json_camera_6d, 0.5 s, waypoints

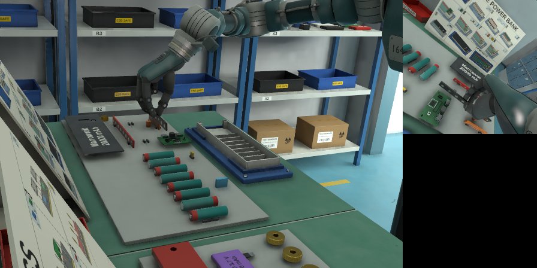R -107 -54 1121, -8 94 34, -90 7 -42, 0, tips 15 39 124, 24 54 125, 6 53 125, -9 40 61, -21 40 54. Base. Camera 419, 7 -93 -35
{"arm": {"position": [-0.107, -0.054, 1.121], "rotation": [0.418, 0.340, -0.842, -0.905, 0.074, -0.419], "gripper": 0.000, "thumb": [0.015, 0.039, 0.124], "index": [0.024, 0.054, 0.125], "middle": [0.006, 0.053, 0.125], "ring": [-0.009, 0.040, 0.061], "little": [-0.021, 0.040, 0.054]}, "base": [0.000, 0.000, 0.000]}

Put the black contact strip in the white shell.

{"arm": {"position": [0.003, -0.036, 1.095], "rotation": [0.419, 0.340, -0.842, -0.905, 0.078, -0.418], "gripper": 0.000, "thumb": [0.016, 0.048, 0.120], "index": [0.023, 0.049, 0.123], "middle": [0.006, 0.047, 0.123], "ring": [-0.009, 0.041, 0.057], "little": [-0.021, 0.040, 0.052]}, "base": [0.000, 0.000, -0.001]}
